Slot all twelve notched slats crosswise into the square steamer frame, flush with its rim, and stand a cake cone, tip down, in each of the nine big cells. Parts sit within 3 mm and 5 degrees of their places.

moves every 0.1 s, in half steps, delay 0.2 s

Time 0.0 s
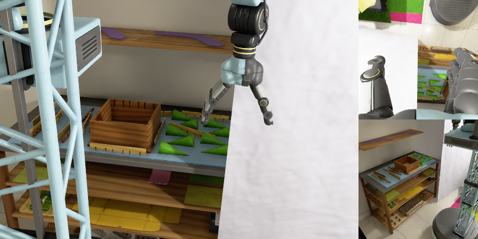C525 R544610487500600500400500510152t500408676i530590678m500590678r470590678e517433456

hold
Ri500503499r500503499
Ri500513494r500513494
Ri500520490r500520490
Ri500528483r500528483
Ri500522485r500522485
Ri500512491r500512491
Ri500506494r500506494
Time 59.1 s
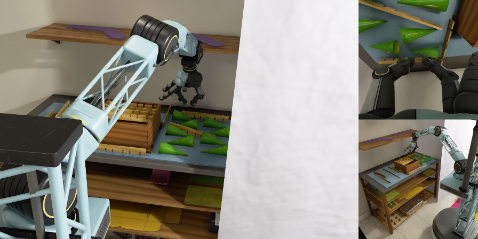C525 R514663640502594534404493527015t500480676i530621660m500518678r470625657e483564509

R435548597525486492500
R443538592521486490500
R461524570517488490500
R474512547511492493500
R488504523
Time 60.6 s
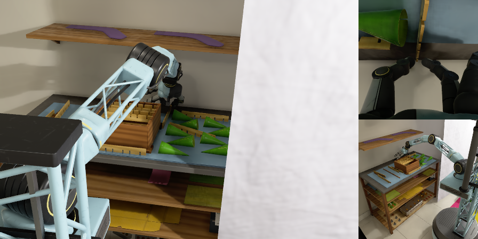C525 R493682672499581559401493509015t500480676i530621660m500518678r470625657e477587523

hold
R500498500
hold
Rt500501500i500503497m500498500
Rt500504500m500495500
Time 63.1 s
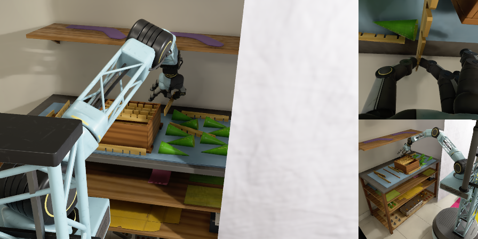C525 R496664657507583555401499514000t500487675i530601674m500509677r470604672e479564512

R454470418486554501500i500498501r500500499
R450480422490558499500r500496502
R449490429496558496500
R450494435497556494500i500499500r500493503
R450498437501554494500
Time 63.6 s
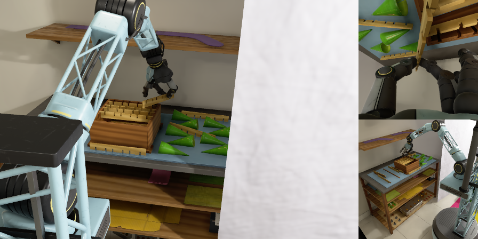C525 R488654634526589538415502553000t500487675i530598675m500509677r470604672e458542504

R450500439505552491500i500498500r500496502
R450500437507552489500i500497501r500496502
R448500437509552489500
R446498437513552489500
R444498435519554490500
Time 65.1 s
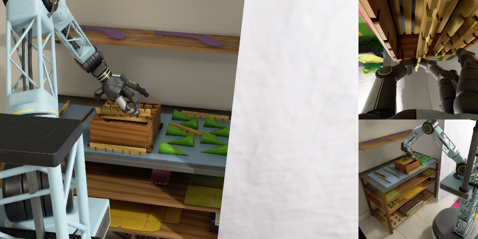C525 R460656595564577510508481598000t500487675i530594676m500509677r470594677e403533497

R506504501500500504500
R506508501
R502510500
R496510500
R492504501
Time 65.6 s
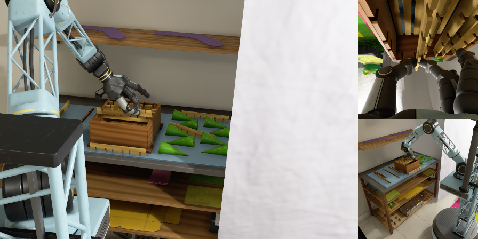C525 R460657595562578510508482598000t500487675i530594676m500509677r470594677e405533497

R494504501500498502500
R498506500500498504500
R500512500503500506500
R500514500503500508500
R500510500501500506500
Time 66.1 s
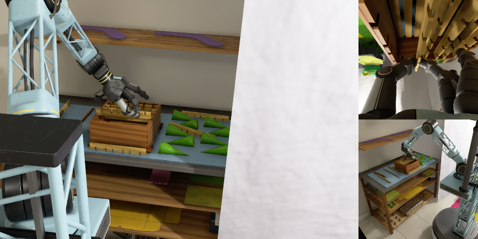C525 R460659595561578510507482598000t500487675i530594676m500509678r470594677e405533498

hold
hold
hold
R498502500498500498500
R496502500498500496500
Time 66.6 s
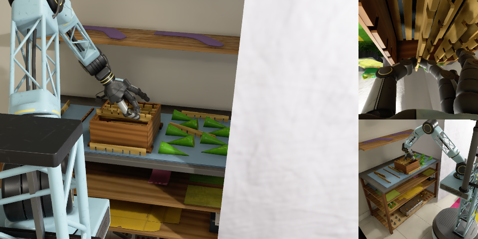C525 R460661595559580511508481598000t500487675i530594676m500509678r470594677e406533498

R496502502498500496500
hold
hold
hold
R498484498
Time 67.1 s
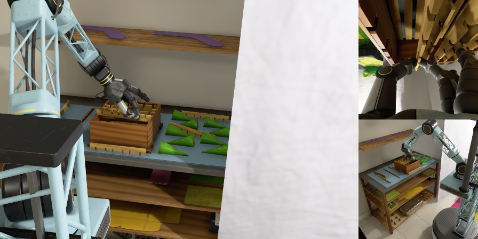C525 R460661596560579509508482598000t500487675i530594676m500509678r470594677e405534499

R498468498500500496500
R498466498499500490500
R500476500501500486500e484500498
R502490500e490502501
hold
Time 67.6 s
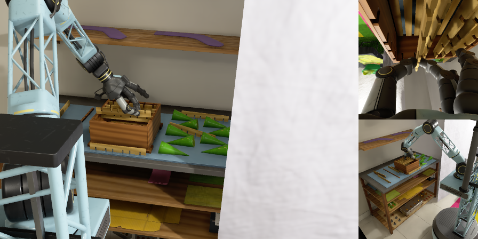C525 R460656595563577509507482598000t500487675i530594676m500509678r470594677e404533497

hold
hold
R504504498506500503500
R506510495511500505500
R506512495509500505500
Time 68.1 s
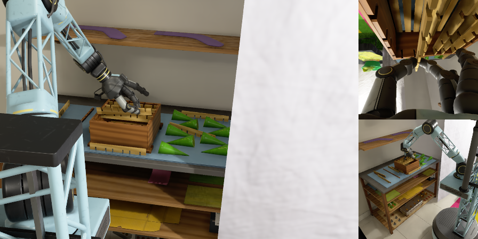C525 R460655595566575509507482598000t500487675i530594676m500509678r470594677e403533497

R500514498
R496510500
R492506501
R494506501500500502500
R500510500501500506500
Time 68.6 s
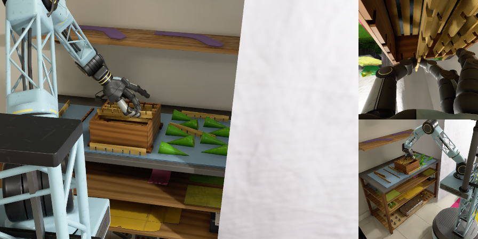C525 R461658595564576513507477597000t500487675i530594676m500509678r470594677e403532497

R504514500501500508500
R504516500499500506500
hold
R500504500500500502500
hold
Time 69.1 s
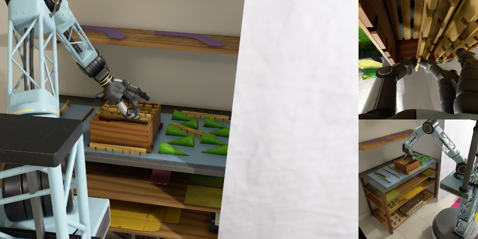C525 R460661595560579513508477597000t500487675i530594676m500509678r470594677e405533498

hold
Rt500509496m500485493
Rt500503499m500495498
Rt500499500m500501500
hold
Rt500499500
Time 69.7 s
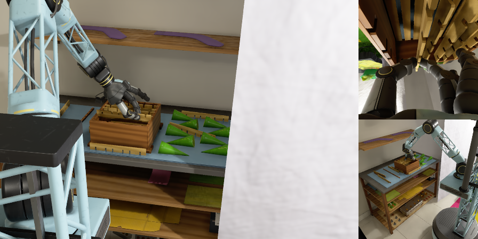C525 R460661595560579513508477597000t500487675i530594676m500510678r470594677e405533498

Rt500499500m500500499
Rt500497500m500502500
Rt500494500i500510495m500506500r500510495
Ri500519489m500507500r500519490
Ri500520488m500504500r500523486
R500496500i500519487r500518487
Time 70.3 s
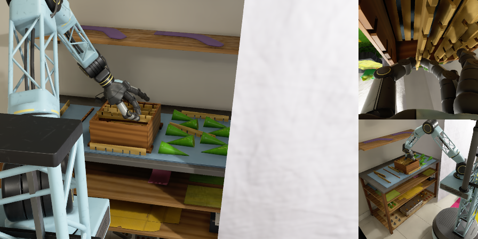C525 R460662595560579513508477597010t500482675i530599674m500515678r470599674e405533498

R500476500i500513490r500509492
R494458499r500508494
R463464492499502508500i500505496
R428484485498502516500r500504497
R400496480496502522500
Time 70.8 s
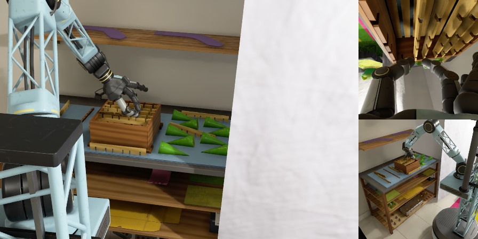C525 R459656595559579513509477597015t500480675i530622659m500518678r470622659e406531495

R383496475494504525500
R375498474493504527500
R373504476491504529500
R373508474491504531500
R375514472491506533500
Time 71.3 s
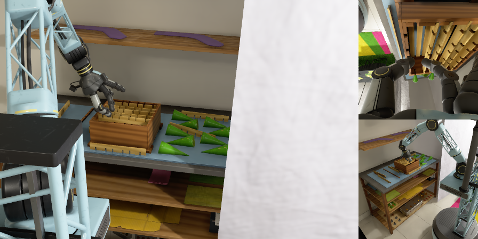C525 R430655589542591508515484597015t500480675i530624657m500518678r470625657e406525489

R381528471489510533500
R389544471487514533500
R405556469487524535500
R423560467487534535500
R453556470487540529500
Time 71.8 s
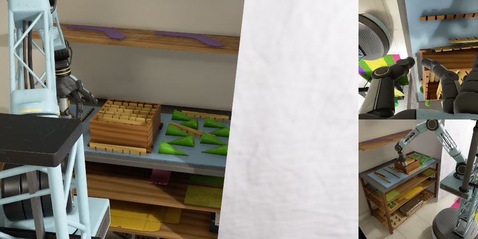C525 R397663581515599497527499596015t500480675i530624657m500518678r470625657e407526490

R473552474488542523500
R486538481490534517500
R495524486493522511500
R499510494497510506500
hold
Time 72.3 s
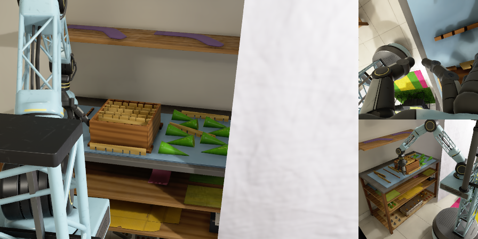C525 R387675574492599486555516582015t500480675i530624657m500518678r470624657e411531497

R500500500
hold
R500504500
R504520496500502500500
R505536493
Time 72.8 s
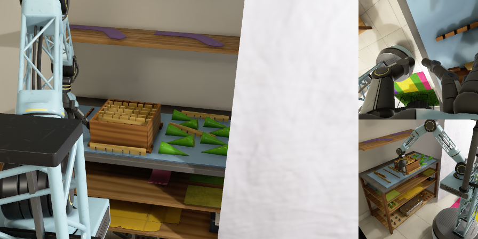C525 R386676573490598486557517581015t500480675i530624657m500518678r470624657e412531498

R504540498
R503534506
R502518516
R502506526
R503500532
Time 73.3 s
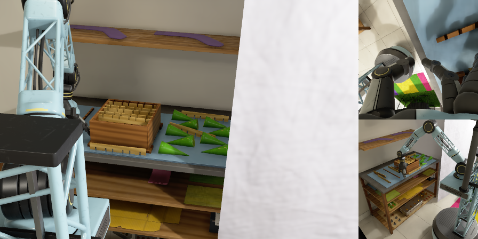C525 R387684574490598486557518580015t500480675i530624657m500518678r470624657e412535501

R505500536
R506500538
R504500538
R504498538
R503500536
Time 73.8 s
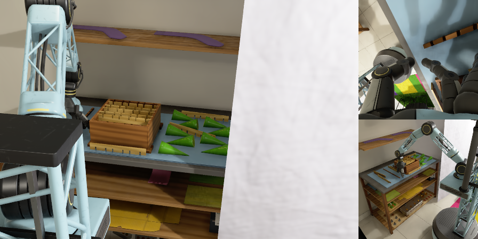C525 R388685583490598486557518580015t500480675i530624657m500518678r470624657e412540506

R503500536
R504500538
R504500538
R504500538
R503500536
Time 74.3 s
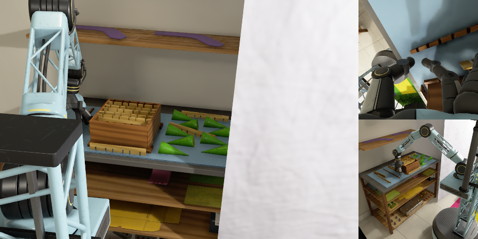C525 R389685593490598486557518580015t500480675i530624657m500518678r470624657e412546511

R503500536
R503498536
R503500536
R503500534
R505500530
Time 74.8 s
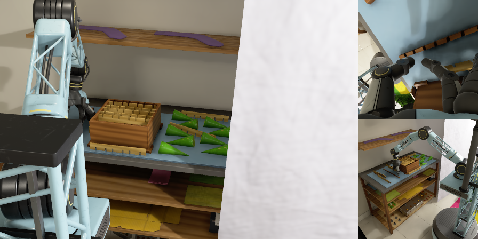C525 R390684603490598486557518580015t500480675i530624657m500518678r470624657e413552516

R502500524
R502500516
R501500510
hold
hold
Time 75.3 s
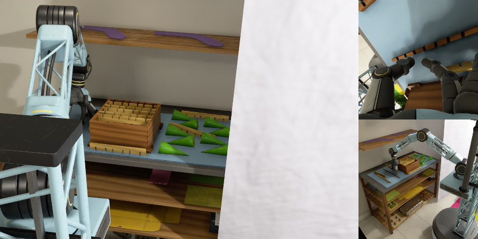C525 R391685609490598486557518580015t500480675i530624657m500518678r470624657e413558520

hold
R500476496
R498452496502500498500
R493436513509502493500
R488438537519506486500
R490444567528516481500
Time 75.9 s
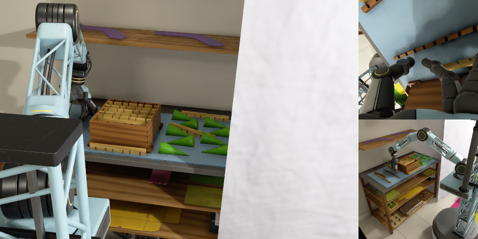C525 R391679609490599487557517580015t500480675i530624657m500518678r470624657e413555518

R502454588534526479500
R522474598538538482500
R536494601541546490500
R550510602540552500500
R558522603539554506500
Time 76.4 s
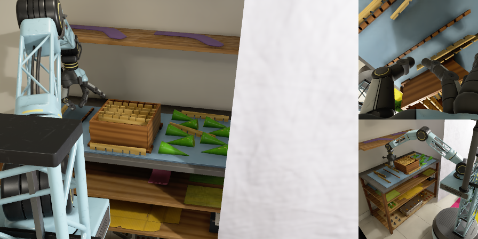C525 R391667628505599512572488568015t500480675i530624657m500518678r470624657e402552514

R564530604537552510500
R562530605538550514500
R564526604538546516500
R562526601536542517500
R555522587530536517500
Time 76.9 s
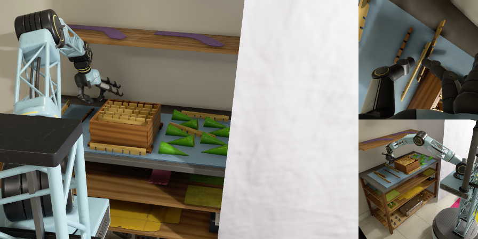C525 R405671655512591539595478522015t500480675i530624657m500518678r470624657e399565521

R545520570525530514500
R533512549519520510500
R521508532513512507500
R511504515508506503500
hold
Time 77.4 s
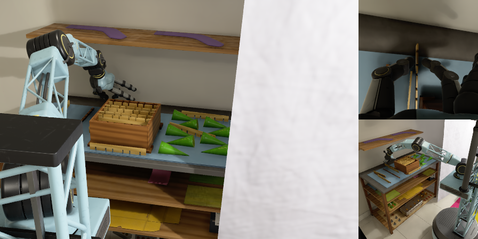C525 R418676677515582555599490489015t500480675i530624657m500518678r470624657e402581529

hold
R502500500
hold
hold
R496522502
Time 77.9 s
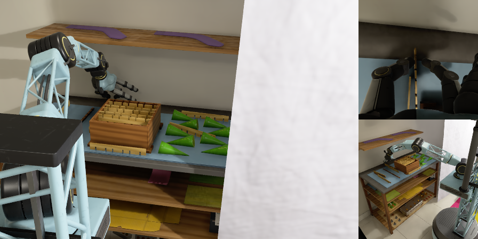C525 R419676679515580558599492486015t500480675i530624657m500518678r470624657e402582530

R494546505
R494556505
R498542500
R500520498
hold
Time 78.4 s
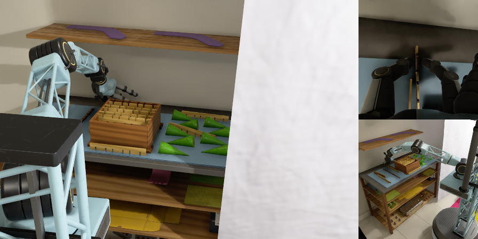C525 R418684679515580558599492486015t500480675i530624657m500518678r470624657e402588531

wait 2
R500500500
Rm500498500
Rt500504501m500495500
hold
Rm500495500
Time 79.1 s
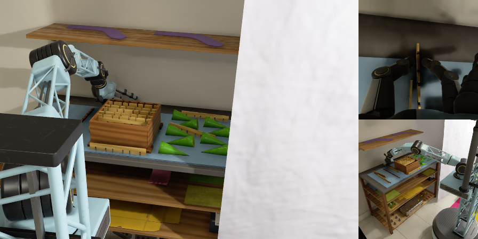C525 R418687679515580558599492486015t500480675i530624657m500518678r470624657e402589532

Rt500505500m500495500
Rt500506500m500495500
Rt500506500m500495500
Rt500502499m500496499
Rt500506496i500496504m500488494r500496504
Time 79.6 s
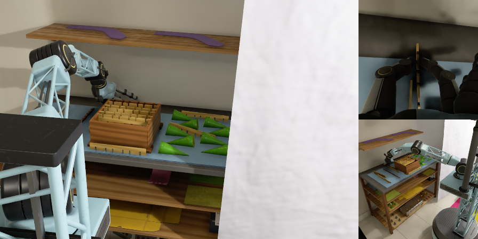C525 R418687679515580558599492486003t500485676i530624657m500511678r470624657e402589532

Rt500511494i500493506m500481490r500493506
Rt500513494i500493506m500480490r500493506
Ri500492506r500492506
R500496500i500492506r500492506
R500474500i500492506r500492506
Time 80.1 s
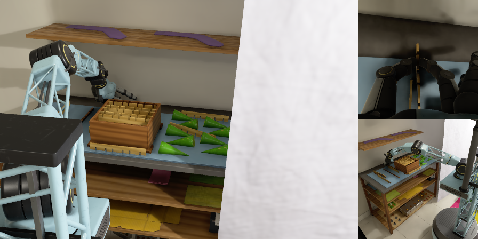C525 R418687679515580558599492486000t500487675i530619662m500509678r470619662e402589532

R500448496498500502500i500492505r500492505
R490422477494500503500i500492505r500492505
R480412456490500503500i500493504
R469410431482494506500i500492504r500493504
R473418412476488504500e520394454
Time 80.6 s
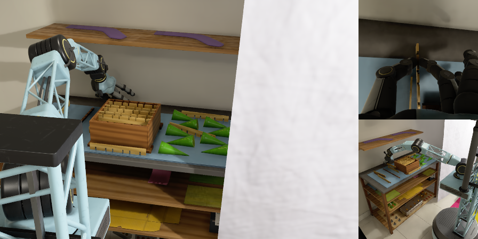C525 R418678678514581557599493486000t500487675i530607670m500509678r470607671e402582529

R488432401474474502500i500494503e539392450
R500444396474460500500i500494503r500497501e557398448
R514460392478450500500
R524472391482442502500r500497501
R528480393486436503500r500496501
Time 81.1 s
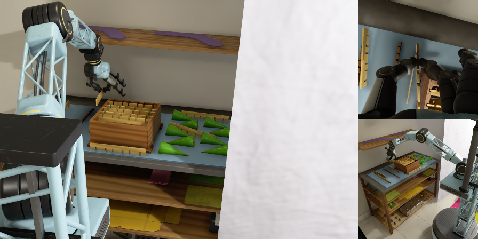C525 R413658654504590543600493505000t500487675i530598675m500509678r470600674e408554517

R530484397490436505500
R529488401494438505500
R527488405497442506500
R526490411501444508500
R526494415503446510500
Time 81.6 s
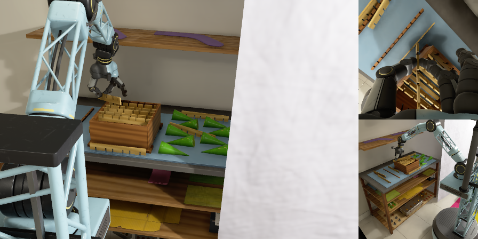C525 R419653627483593531582496557000t500487675i530595676m500509678r470594676e432535502

R524496417505448510500
R522496419507450511500
R521494422509450513500
R521500428511454513500
R516512436511462513500
